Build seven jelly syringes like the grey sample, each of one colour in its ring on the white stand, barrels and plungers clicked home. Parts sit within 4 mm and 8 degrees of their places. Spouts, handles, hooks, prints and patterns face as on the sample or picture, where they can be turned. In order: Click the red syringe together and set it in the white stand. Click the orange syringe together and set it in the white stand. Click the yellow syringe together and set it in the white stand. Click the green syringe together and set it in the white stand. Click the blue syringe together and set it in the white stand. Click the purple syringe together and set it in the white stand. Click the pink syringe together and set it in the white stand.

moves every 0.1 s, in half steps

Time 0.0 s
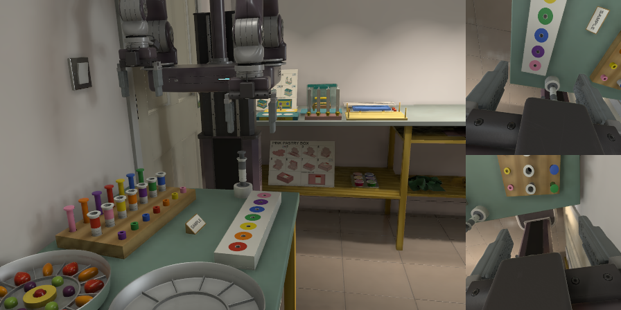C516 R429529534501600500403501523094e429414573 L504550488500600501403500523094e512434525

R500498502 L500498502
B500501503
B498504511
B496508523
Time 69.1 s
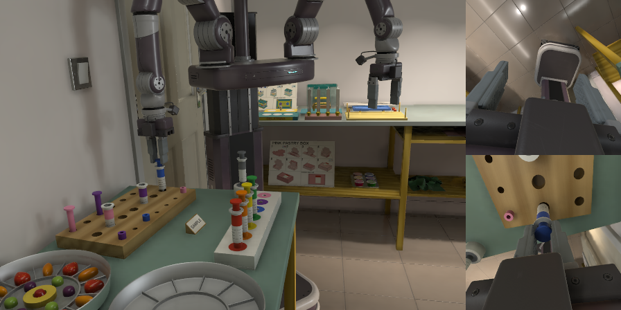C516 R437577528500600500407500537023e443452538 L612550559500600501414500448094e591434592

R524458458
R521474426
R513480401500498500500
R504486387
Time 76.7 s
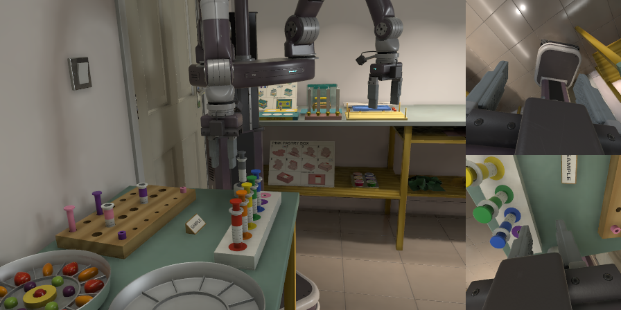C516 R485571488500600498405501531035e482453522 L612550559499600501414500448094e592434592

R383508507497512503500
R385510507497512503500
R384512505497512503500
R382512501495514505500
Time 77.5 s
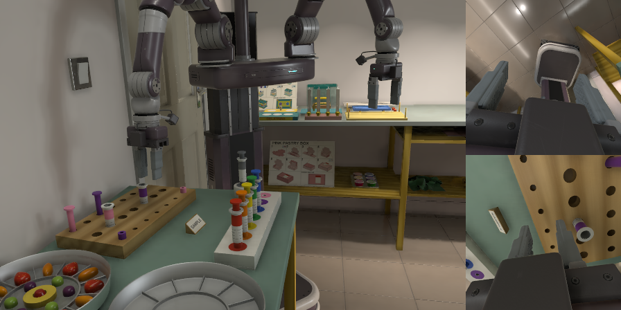C516 R436577487497600493412500548035e452460525 L612550559499600501414500448094e592434591

R384516503493514506500
R386516502493514506500
R394516503495514505500
R411514503495514505500
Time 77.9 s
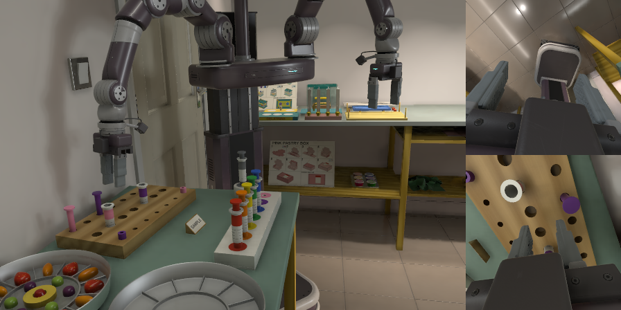C516 R413580487493599489417501556035e439467528 L612550559499600501414500448094e592434591

R434512508497512505500
R457508507497508505500
R481504506
hold
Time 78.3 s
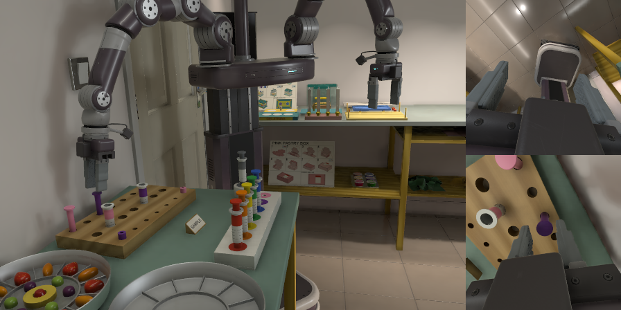C516 R403583488491599488421500561035e434471530 L612550559499600501414500448094e592434591

hold
hold
R500512502
R500526502
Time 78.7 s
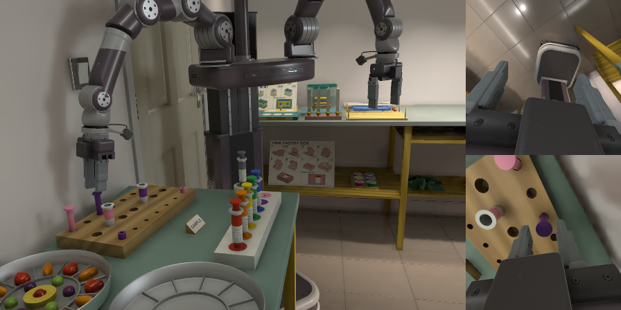C516 R403584488490599488421500561035e434472530 L612550559499600501414500448094e592434591

R502524502
R500510502
hold
hold
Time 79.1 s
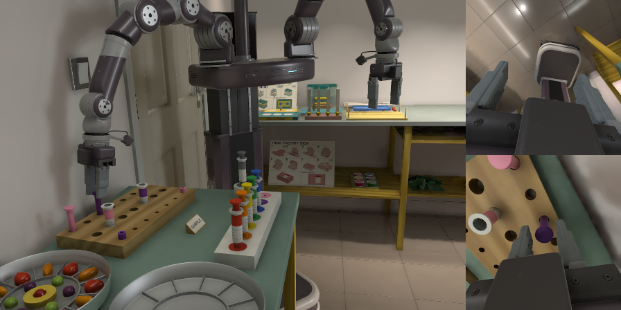C516 R403587488490599488421500561035e434475529 L612550559499600501414500448094e592434591

hold
R500498502500500500481
R500498502
hold
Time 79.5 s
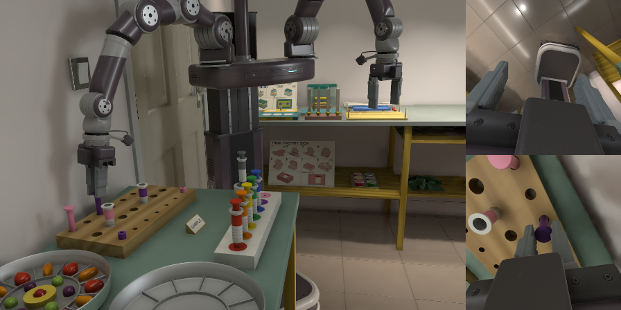C516 R403587488490599488421499561023e434475529 L612550559499600501414500448094e592434591

hold
R500492502
R501466504
R503438503
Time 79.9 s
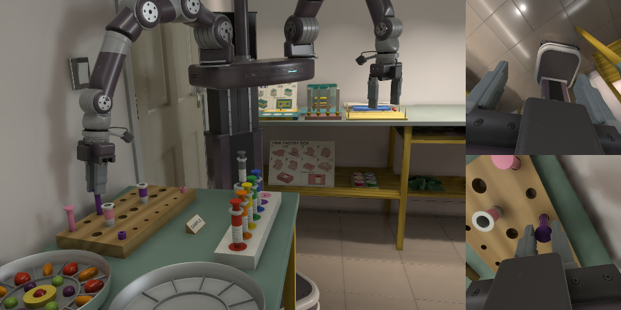C516 R403583488490599488421499561023e434473529 L612550559499600501414500448094e592434591

R515432511
R529442522500498498500
R548446532500496498500
R562446540500494500500
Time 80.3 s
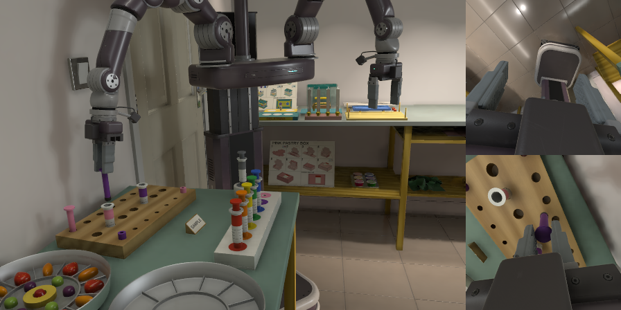C516 R410571493490599487420500559023e437459533 L612550559499600501414500448094e592434591

R569448546502492500500
R572452550502492498500
R569462546502492498500
R562476542500492498500
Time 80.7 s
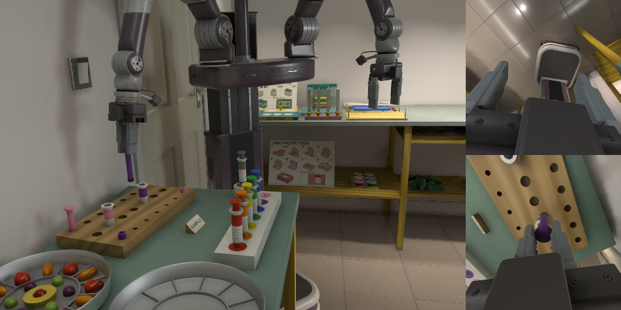C516 R424562502491599487416500555023e446446537 L612550559499600501414500448094e592434591

R544494531500494498500
R524508517
R510510508
hold
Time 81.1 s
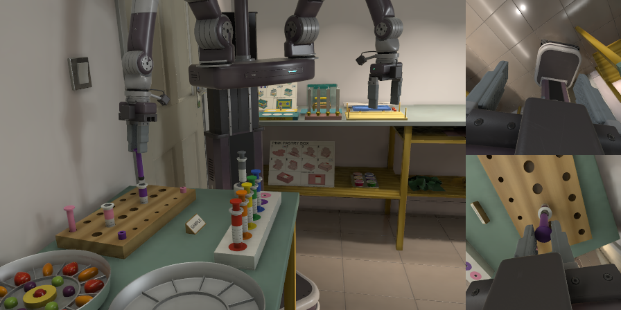C516 R429564505492599487415500553023e448444538 L612550559499600501414500448094e592434591

R501498504500498500500
hold
R501496504500500500500
hold
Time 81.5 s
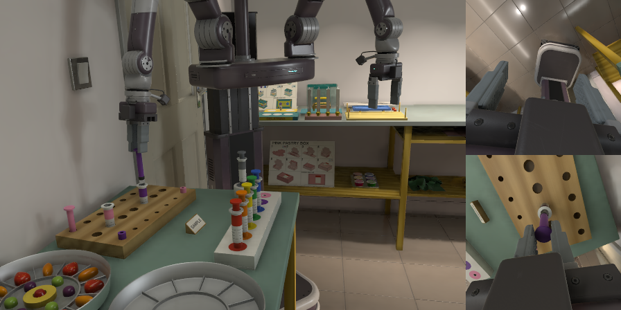C516 R429563505492599487415500553023e448444538 L612550559499600501414500448094e592434591

R500498502
R500500502
R500510502
R499524504
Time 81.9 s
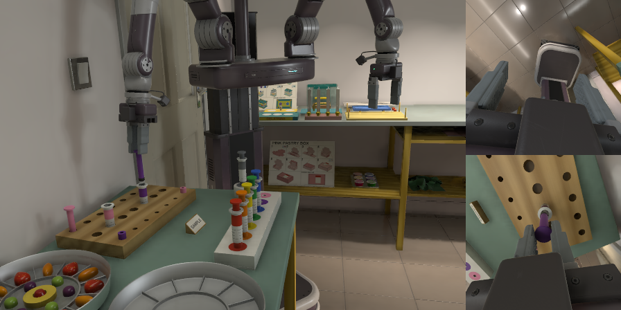C516 R429565505492599487415500553023e448444538 L612550559499600501414500448094e592434591

R499542504
R500556502
R502570502
R502578502
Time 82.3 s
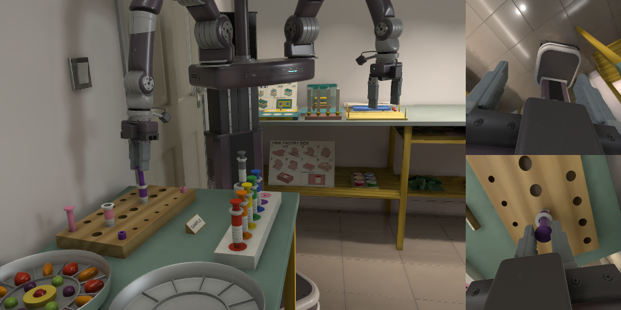C516 R429578505492599487415500553023e445454534 L612550559499600501414500448094e592434591

R502564502
R500544502
R501530504
R504532507
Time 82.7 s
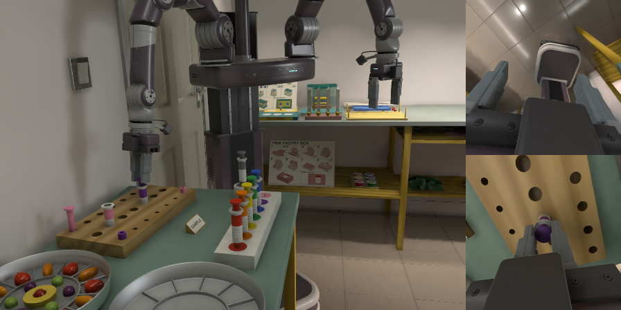C516 R428584505491599485415500553023e443462531 L612550560499600500414499448094e592434591

R504534507
hold
hold
R501512506
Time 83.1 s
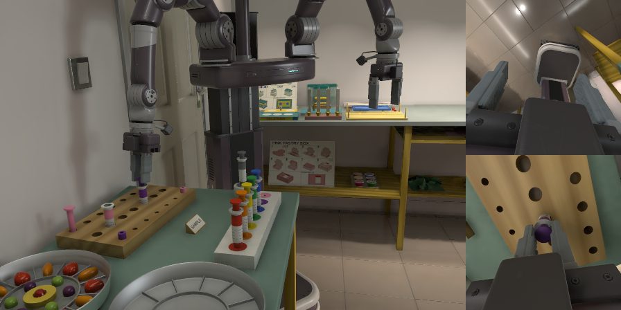C516 R428584505491598485415500553023e444462531 L612550560499600500414499448094e592434591

R503488505
R500460502e500460502 Le500500500
R500438498e505444503 Le500500500
R502442481500496500500
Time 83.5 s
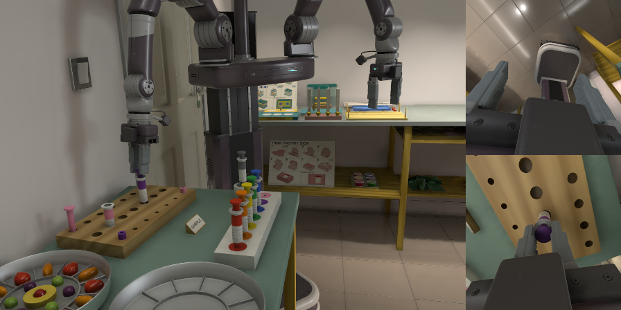C516 R428577504492599487415500553023e444455532 L612550559499600501414500448094e591434591

R502458454500492500500
R499470422500490500500
R496478398500488500500
R498484390498486500500
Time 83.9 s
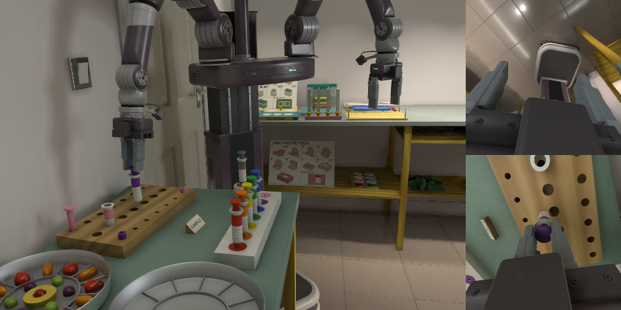C516 R428571487493599487411500546023e448454528 L612550559499600501414500448094e592434592

R499488392498488500500
R499488394498490502500
R499488394498490502500
R499494402496490501500
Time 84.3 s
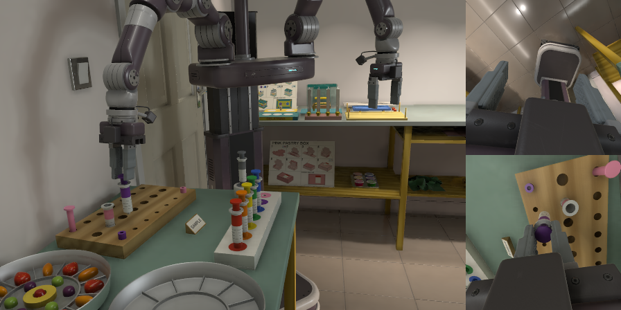C516 R429569464494599487408499539023e451463520 L612550559499600501414500448094e592434592

R498498415496494501500
R499504439498496500500
R498506464
R499504484498498500500
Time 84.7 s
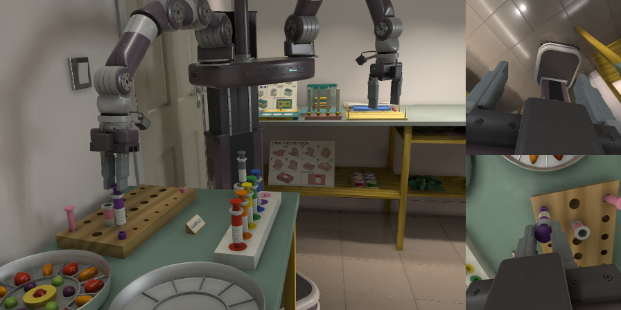C516 R429571452494599486407500536023e452475516 L612550559499600501414500448094e591434592

hold
hold
hold
R500508502
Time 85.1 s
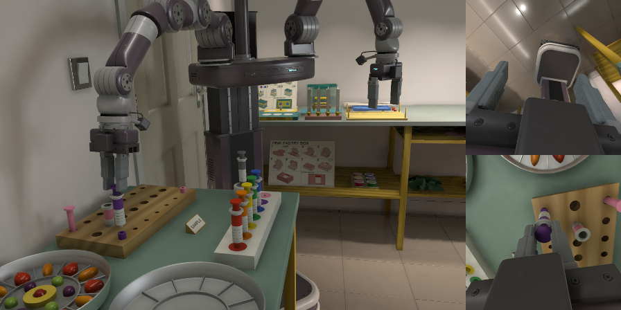C516 R429571452494599485407500536023e452476515 L612550559499600501414500448094e592434592

R502520502
R502526502
R500522502
R502522508
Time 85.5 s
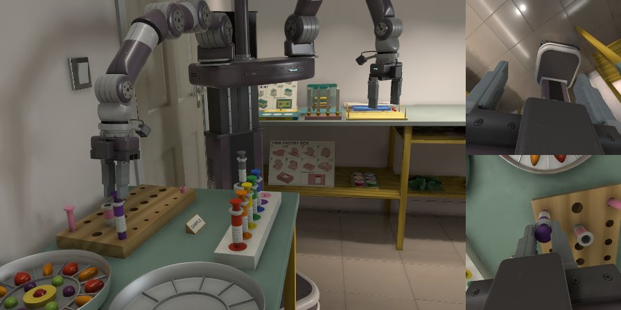C516 R429575451494599485407500536023e452480515 L612550559499600501414500448094e592434592

R505534511
R505544513
R505550513
R505550513
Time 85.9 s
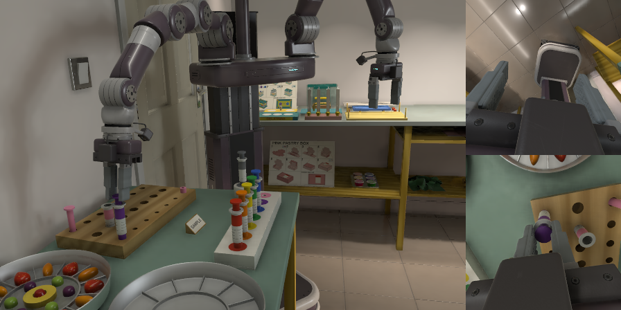C516 R429576452493598483407499536024e452482515 L612550560499600500414499448094e592434591

hold
hold
R501514506
R500488502
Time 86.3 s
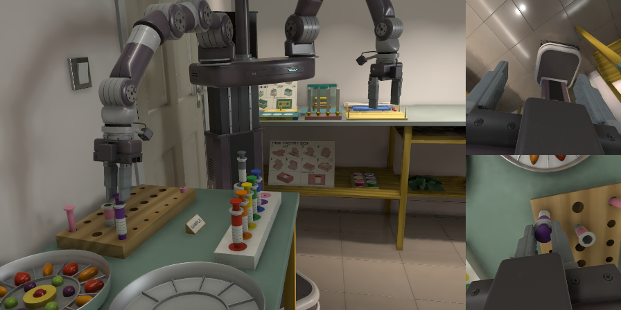C516 R429576452493598483407499536023e452481515 L612550560499600500414500448094e592434591

R498462498
R502440502
R525444521498496500500
R553460537498492500500
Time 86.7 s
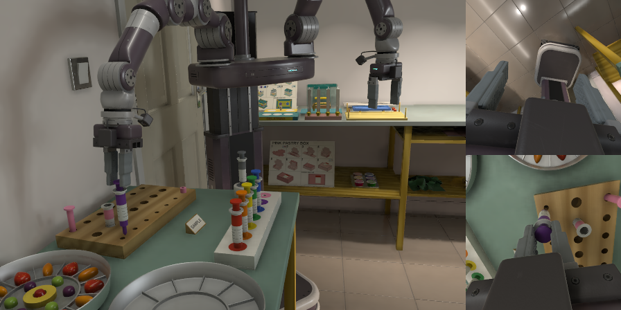C516 R432567454494599484406500534023e453471516 L612550559499600501414500448094e591434592

R578476548500488500500
R594486555502484500500
R603492561502482498500
R604494565502482498500
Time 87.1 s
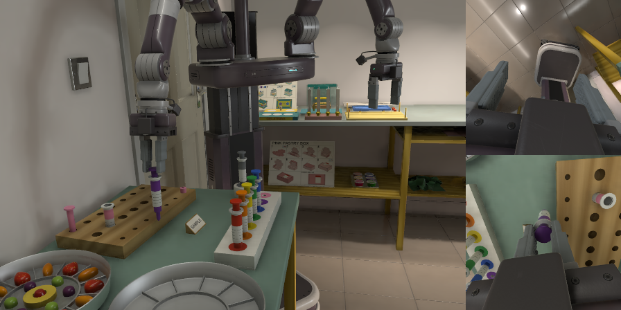C516 R451565465496599484403500524023e462457519 L612550559499600501414500448094e592434592

R605494567502480498500
R605494567502478498500
R604496565502476498500
R604498563502476500500
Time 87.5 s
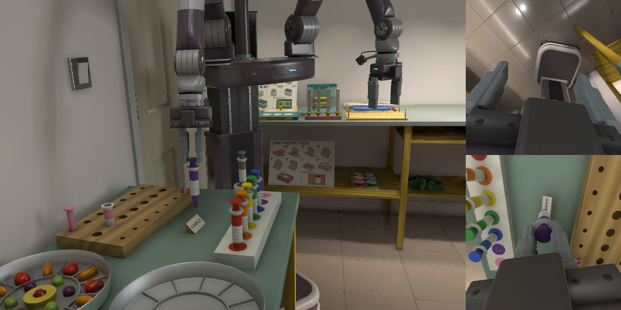C516 R472564479498599484400500508023e473448523 L612550559499600501414500448094e591434592

R606500565502472500500
R608500562500470498500
R609502560500470498500
R607502557500468498500
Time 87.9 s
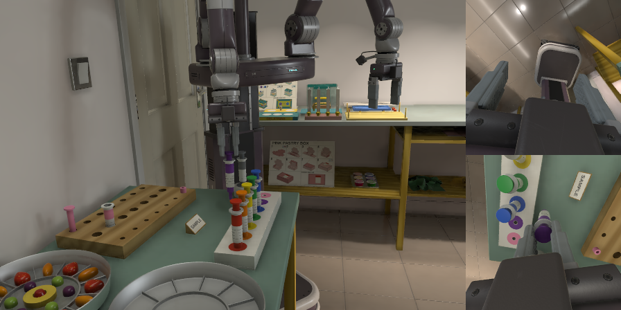C516 R494564491501599483401499487023e486444528 L612550559499600501414500448094e591434592

R599504548502470500500
R588506538502472500500
R569508524500478498500
R546508513500486498500
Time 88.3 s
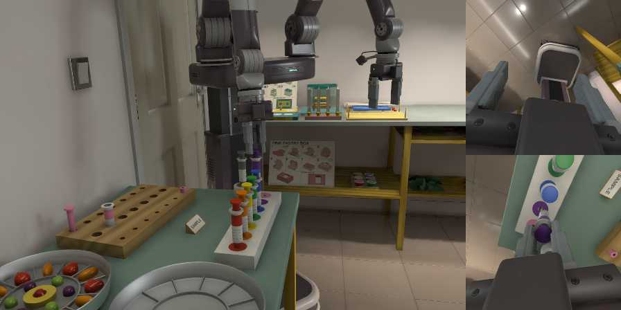C516 R509566498504599484405499470023e498444531 L612550559499600501414500448094e591434592

R524504505
hold
hold
hold
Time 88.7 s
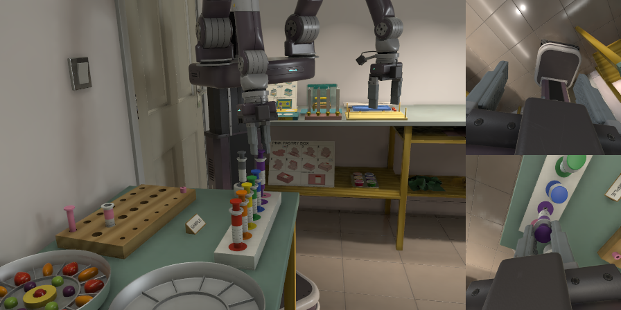C516 R511566498505599484405500468023e500445531 L612550559499600501414500448094e591434592

hold
R498510500
R496524501
R496536501
R498538502
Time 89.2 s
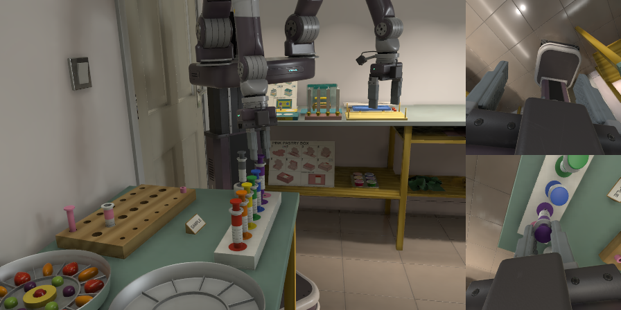C516 R511571498505599485405500468023e500449528 L612550559499600501414500448094e591434592

R498532502
R498520502
R498510502
hold
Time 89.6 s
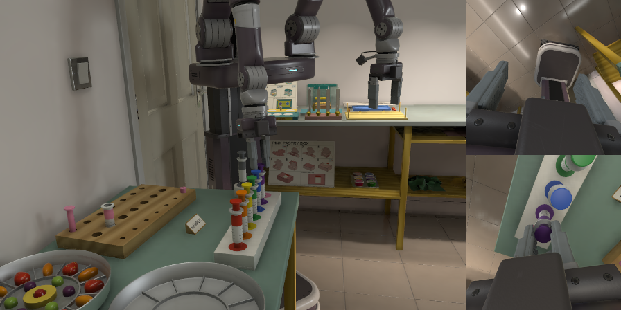C516 R511576498505599485405500468023e500453527 L612550559499600501414500448094e591434592

R500498502
hold
hold
R498498502500500500512
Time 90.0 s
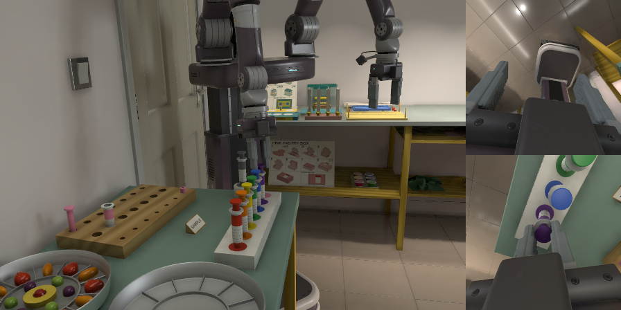C516 R511576498505599485405500468023e500454527 L612550559499600501414500448094e591434592

hold
hold
hold
R500496502
R500482502
